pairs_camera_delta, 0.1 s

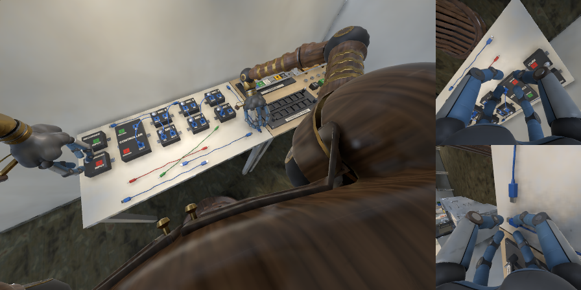R 249 -121 876, 31 90 30, 43 -42 80, 37, tips 0 -28 178, 28 0 179, 0 28 179, -27 0 179. L -506 60 529, 0 47 88, -89 40 -22, 36, tips 0 28 179, 28 0 179, 0 -27 179, -28 0 179. Base. Camera 755, 0 -47 -88

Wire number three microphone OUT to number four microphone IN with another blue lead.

R: position x=+2 y=+9 z=+5 rotation rx=+0.1 ry=+0.0 rz=+0.0 grip=-6 thumb thumb_x=+0 thumb_y=+5 thumb_z=+0 index index_x=-6 index_y=+0 index_z=+0 middle middle_x=+0 middle_y=-5 middle_z=+0 ring ring_x=+5 ring_y=+0 ring_z=+0 | L: position x=+0 y=+0 z=+0 grip=+1 thumb thumb_x=+0 thumb_y=+0 thumb_z=+0 index index_x=+0 index_y=+0 index_z=+0 middle middle_x=+0 middle_y=+0 middle_z=+0 ring ring_x=+0 ring_y=+0 ring_z=+0 | base forward=+0 left=+0 turn_left=+0.0
